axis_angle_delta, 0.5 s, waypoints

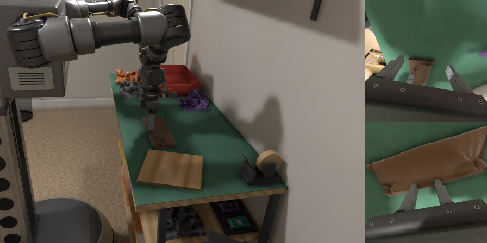R 433 -34 36, 0 0 -100, -2 -100 0, 40. L 472 143 86, -1 -38 -93, 100 -3 0, 96. Base. Camera 212 -1134 608, 28 85 -44, 96 -27 8

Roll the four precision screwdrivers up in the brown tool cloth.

right position: 0.0 0.0 -0.7; rotation: 0.30 -0.95 0.07 0.1
left position: 0.0 0.0 0.0
base: 0.0 0.0 0.0
